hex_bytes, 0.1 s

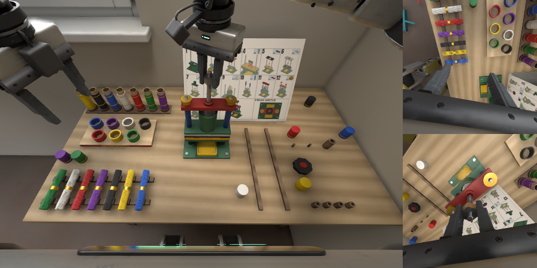R 20 247 329, 0 100 0, -87 0 49, 24. L -259 226 232, 0 100 -1, 33 1 94, 70. Base. Head 0 55. Camera 535, 0 82 57, 100 0 0

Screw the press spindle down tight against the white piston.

8008008007FE7FEAA4D438008008008008008005D6800800800800800
